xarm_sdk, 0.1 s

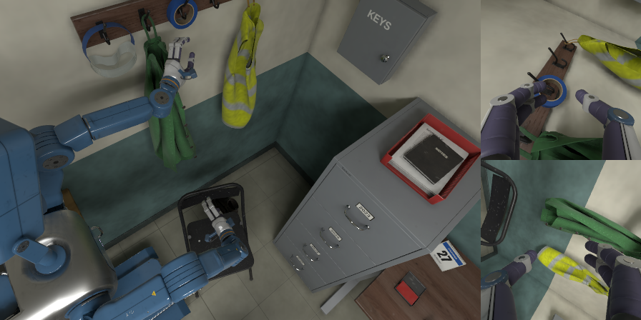R 590 -58 1154, 21 92 -33, -35 39 85, 74, tips 0 -46 146, 12 45 147, -12 45 147. L 733 309 1619, 79 60 13, 31 -20 -93, 44, tips 0 31 145, 12 -30 147, -12 -29 147. Camera 337 -411 2255, 38 36 -85, 79 -60 9
right.set_servo_cartesian([590.2, -58.2, 1153.9, 111.1, 23.8, 175.7])
right.set_gripper_position(497)
right.move_thumb(0.0, -45.9, 145.8)
right.move_index(11.5, 44.8, 146.7)
right.move_middle(-11.5, 45.0, 146.9)
left.set_servo_cartesian([732.6, 309.3, 1619.0, -81.9, -20.1, -55.3])
left.set_gripper_position(296)
left.move_thumb(0.0, 31.4, 145.3)
left.move_index(11.5, -29.6, 146.7)
left.move_middle(-11.5, -29.5, 146.7)

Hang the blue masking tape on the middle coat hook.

right.set_servo_cartesian([590.6, -57.6, 1153.7, 111.2, 23.8, 175.6])
right.set_gripper_position(501)
right.move_thumb(0.0, -45.7, 145.8)
right.move_index(11.5, 45.2, 146.7)
right.move_middle(-11.5, 45.9, 146.8)
left.set_servo_cartesian([733.6, 310.9, 1618.7, -82.1, -20.1, -55.2])
left.set_gripper_position(295)
left.move_thumb(0.0, 31.7, 145.6)
left.move_index(11.5, -29.1, 147.0)
left.move_middle(-11.5, -30.2, 146.5)
